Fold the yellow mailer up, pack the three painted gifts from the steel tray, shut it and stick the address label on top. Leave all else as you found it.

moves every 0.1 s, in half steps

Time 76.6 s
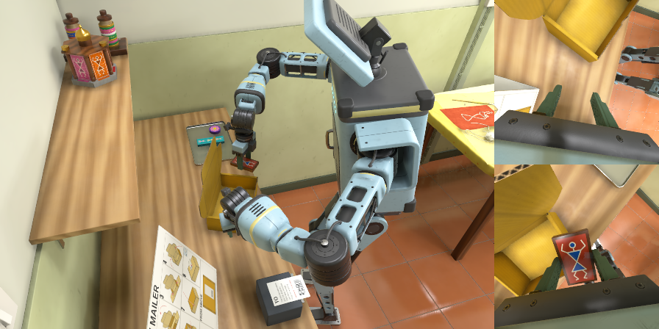C543 R494745511499600501544500590058e521672585 L492744428503597526597491521055e542674359

R474516399500478500500e471516399
R474516399499478502500e478518399
R475516397499478502500e487518397
R477516398499476502500e495518395
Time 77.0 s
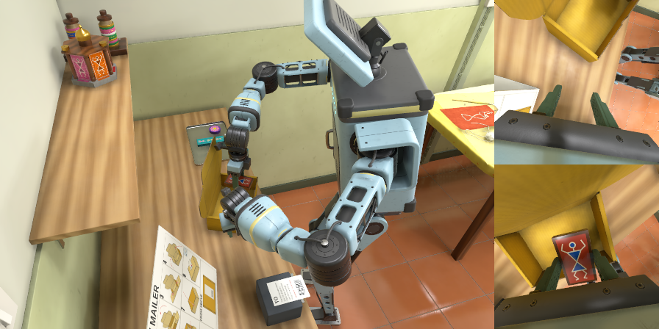C543 R489749489499600501528499596058e516676562 L492744428503597526597491521055e542674359

R475522404499476502500e502520394
R472530414499480502500e511524399
R471542427500488500500
R470550441
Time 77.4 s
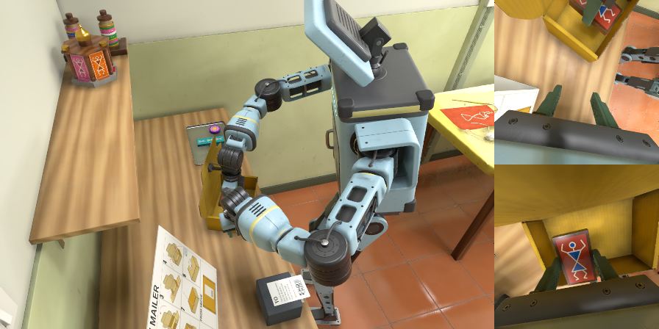C543 R483756471500600501516499599058e519681539 L493744428503597526597491521055e542674359

R481554465499500502500
R490556489
R494554503
R498534503
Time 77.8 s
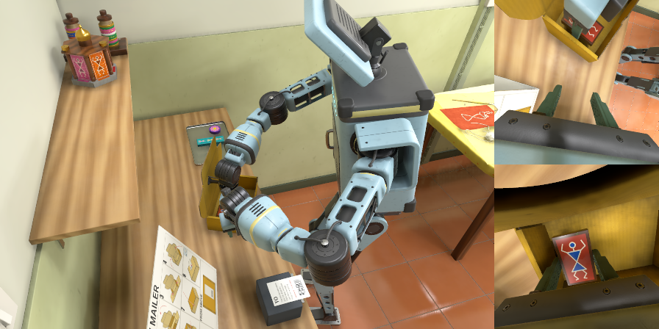C543 R482768468499600500516500599058e523689529 L493744428503597526597491521055e542674359

hold
hold
hold
hold
hold
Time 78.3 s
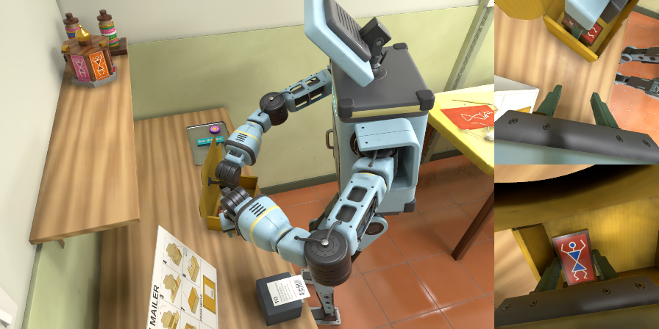C543 R482768468499600500516500599058e523690529 L492744428503597526597491521055e542674359

R497514501494498503500
R497530501486498504500
R498532503
R499522502
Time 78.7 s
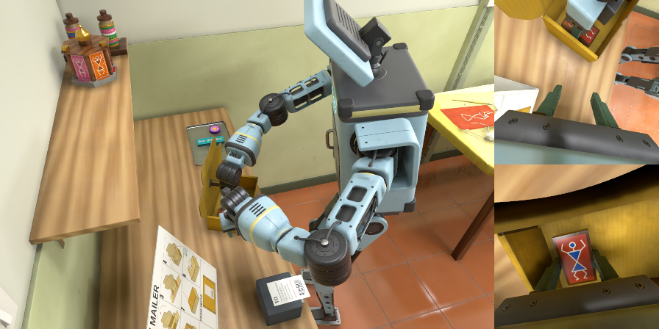C543 R481773469498600494515506599058e524693532 L492744428503597526597491521055e542674359

R501510498
R501504498500500500508
hold
R499500502
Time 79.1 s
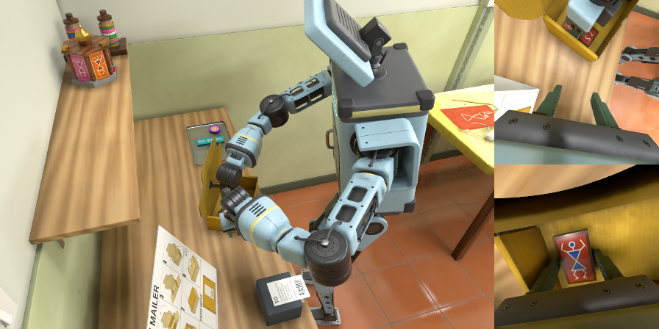C543 R481775468498600494515506599066e524694532 L493744428503597526597491521055e542674359

hold
hold
hold
R500472500
R500444500
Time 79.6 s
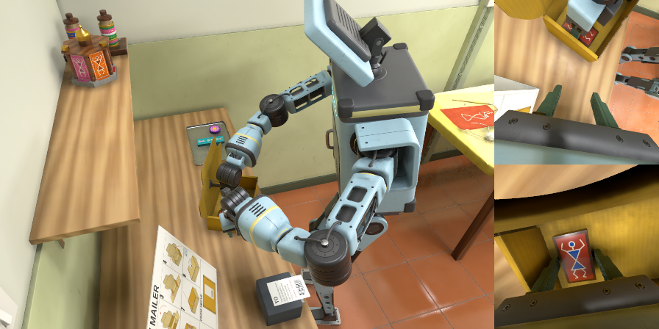C543 R481772469498600494515506599066e523693533 L493744428503597526597491521055e542674359

R500434500
R502438504
R510442522
R519448546500500500497e478464573
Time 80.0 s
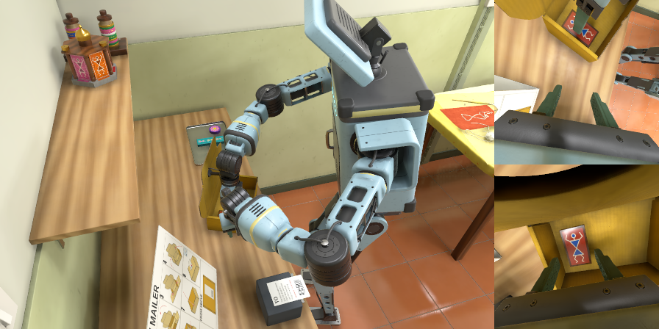C543 R482758470497600494515506599066e519685540 L493744428503597526597491521055e542674359

R523462567501496503500e482466589
R527476581503494506500e490472596
R527488592503492506497e498480601
R528496602503492506500e505484605
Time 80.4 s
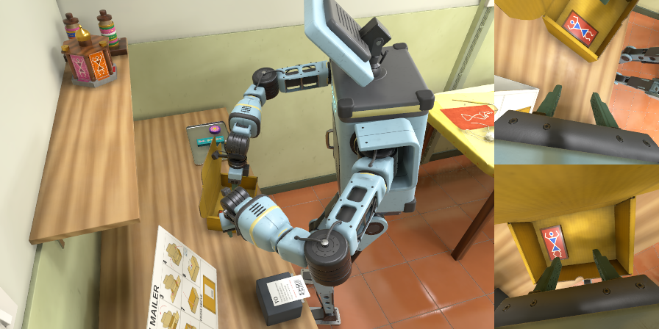C543 R487753484494600495512506599060e517679561 L492744428503597526597491521055e542674359

R526500606505492508497e512484605
R527500604505492508500e520484600
R527498604503492506500e527484600
R530498603503490506500e535484597
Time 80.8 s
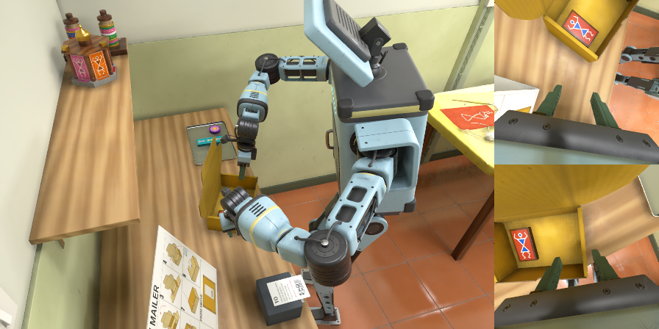C543 R492752507488599497505504600057e521676583 L492744428503597526597491521055e542674359

R529500605503490506500e542484594
R523498602504492509500e548484591
R514502599505492508500e550488581
R500502595503492506525e551488572
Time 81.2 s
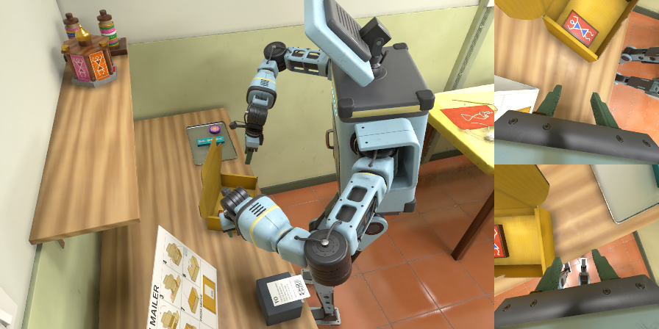C543 R497752530481598498498501600057e531672603 L493744428503597526597491521055e542674359

R479504587502494504500e544488559
R463506583502494501500e536492545
R444506576500492500500e527494530
R431508570500492500500e516496516
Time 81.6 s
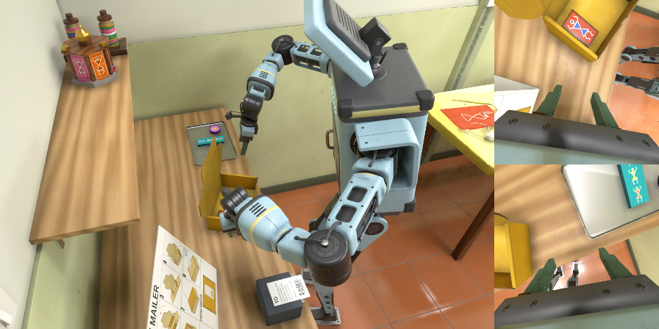C543 R490753551479598498492500600082e539671613 L493744428503597526597491521055e542674359

R426508570500492500500e508498507
R425508572500494500500e502502504
R425508572500494500500e498506499
R426508570502492501500e493508491
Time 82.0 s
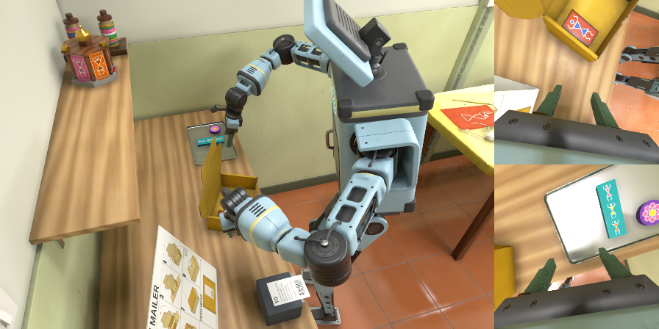C543 R476755564480598497487500599082e540671614 L493744428503597526597491521055e542675359

R424506569501492503500e489510487
R426508570499492502500e483516481
R426510570500492500500e477520472
R430506568502492501500
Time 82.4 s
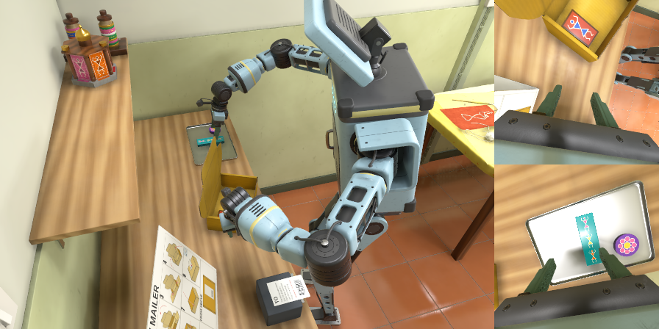C543 R460756580480598495481501598082e536674610 L493744428503597526597491521055e542674359

R457504542
hold
hold
hold
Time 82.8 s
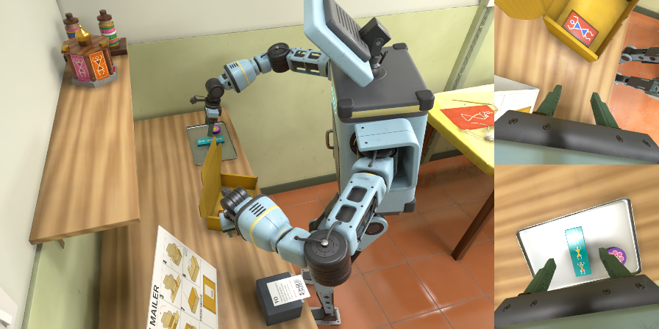C543 R452757587480598495478500598082e534676606 L492744428503597526597491521055e542674359

R499522502500500500497
R499544502
R502554501500500500497
R502548501
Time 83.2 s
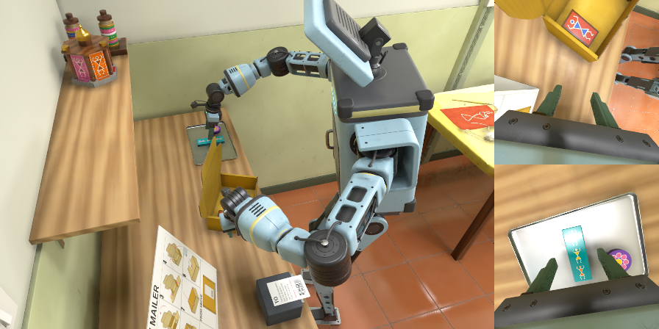C543 R452764587480598495479500598076e533681604 L492744428503597526597491521055e542674359

R502542501
R500534500
R500530500
R500528500
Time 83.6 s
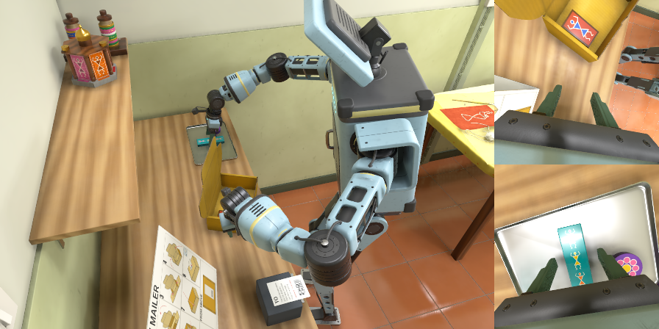C543 R452772587480598495479500598076e533686602 L493744428503597526597491521055e542674359

R500518500500500500497
hold
hold
R500500500500500500497
